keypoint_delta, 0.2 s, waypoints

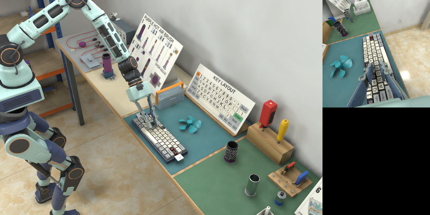R -37 1000 1061, 39 72 -58, -83 0 -56, 23. Base. Camera 1838, 0 65 76, 100 0 0

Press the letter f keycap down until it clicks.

R500498500500500500500500500 B500500500
